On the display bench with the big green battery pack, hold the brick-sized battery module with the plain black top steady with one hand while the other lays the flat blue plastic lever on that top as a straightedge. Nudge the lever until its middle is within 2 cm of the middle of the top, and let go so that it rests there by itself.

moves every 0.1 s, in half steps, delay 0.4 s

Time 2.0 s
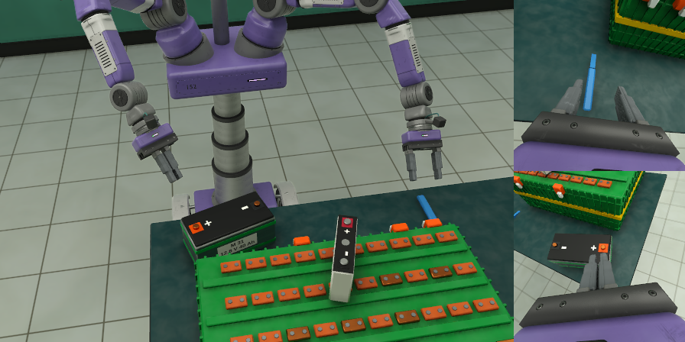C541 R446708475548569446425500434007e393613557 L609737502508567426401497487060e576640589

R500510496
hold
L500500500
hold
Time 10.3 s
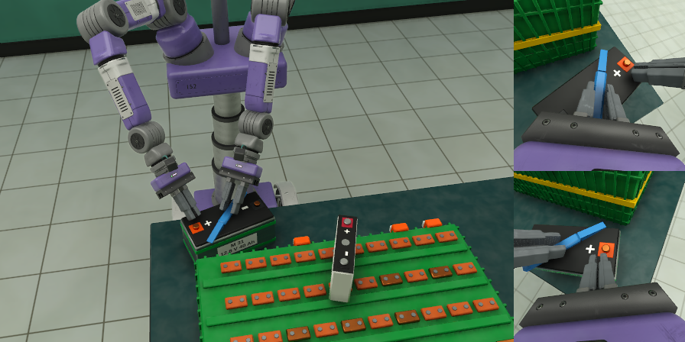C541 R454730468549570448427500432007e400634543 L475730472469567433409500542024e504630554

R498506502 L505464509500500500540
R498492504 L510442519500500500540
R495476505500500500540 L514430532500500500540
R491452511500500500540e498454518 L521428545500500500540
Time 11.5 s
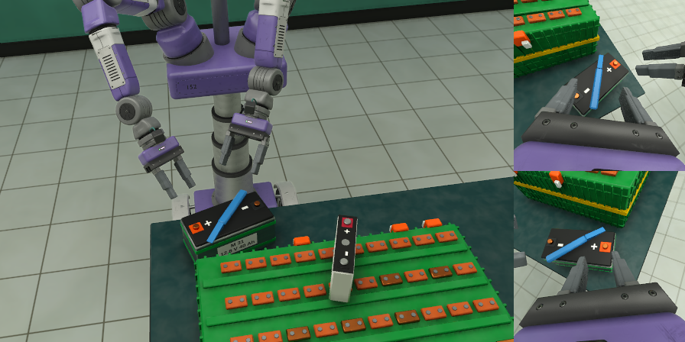C541 R447713475549570448427500432052e398618551 L482706487469567432409500542078e510606568

L502500500
hold
L500500500
hold
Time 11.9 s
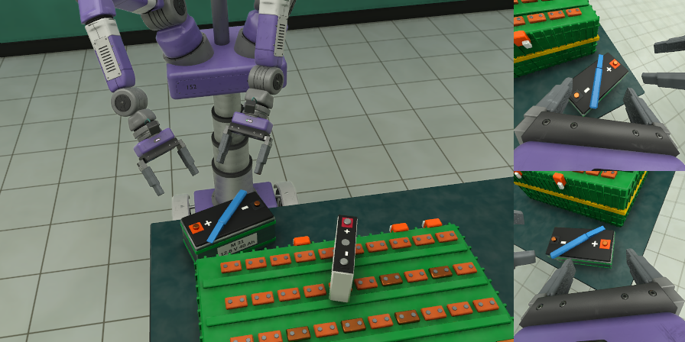C541 R445710477549570448427500432094e396614554 L482706487469567433409500542094e510606569

hold
hold
hold
hold
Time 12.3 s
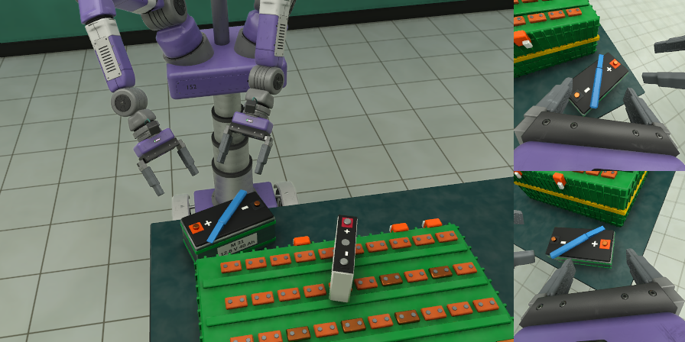C541 R445710477549570448427500432094e397614554 L482706487469567433409500542094e510606569

hold
hold
hold
hold
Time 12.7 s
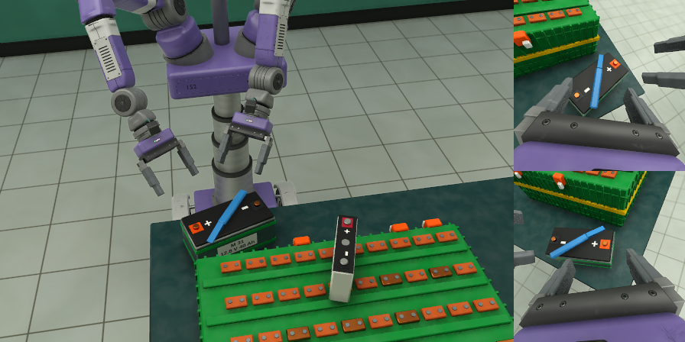C541 R445710477549570448427500432094e397614554 L482706487469567433409500542094e510606569

done
